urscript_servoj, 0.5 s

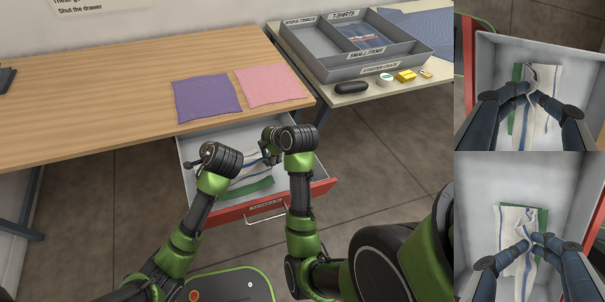R joints 5 1 130 16 -87 161, 496 -225 825, 11 1 -99, -94 -33 -10, 1, tips 0 -8 142, 12 10 145, -12 9 144. L joints -43 11 117 -39 -97 -145, 466 -16 825, 9 11 -99, 98 16 11, 0, tips 0 8 142, 12 -8 145, -12 -8 145. Torso joints 477. Base. Head -10 55. Camera 103 -13 1472, 56 -10 -82, -17 -99 0
servoj([0.0877, 0.0116, 2.2744, 0.2788, -1.5236, 2.8076]) # right
rq_move(253) # right
set_thumb([0.000, -0.008, 0.142]) # right
set_index([0.012, 0.010, 0.145]) # right
set_middle([-0.012, 0.009, 0.144]) # right
servoj([-0.7477, 0.1897, 2.0433, -0.6724, -1.6869, -2.5346]) # left
rq_move(255) # left
set_thumb([0.000, 0.008, 0.142]) # left
set_index([0.012, -0.008, 0.145]) # left
set_middle([-0.012, -0.008, 0.145]) # left
set_torso([0.477])
set_base([0.000, 0.000, 0.0000])
set_head([-0.1731, 0.9593])

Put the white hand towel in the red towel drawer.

servoj([0.0498, 0.1136, 2.0118, 0.2562, -1.4237, 2.7940]) # right
rq_move(255) # right
set_thumb([0.000, 0.008, 0.133]) # right
set_index([0.012, -0.003, 0.138]) # right
set_middle([-0.012, -0.005, 0.138]) # right
servoj([-0.6418, 0.2482, 1.8242, -0.5930, -1.5673, -2.5200]) # left
rq_move(254) # left
set_thumb([0.000, -0.009, 0.133]) # left
set_index([0.012, 0.006, 0.138]) # left
set_middle([-0.012, 0.006, 0.138]) # left
set_base([0.000, 0.000, -0.0001])
set_head([-0.1725, 0.9614])
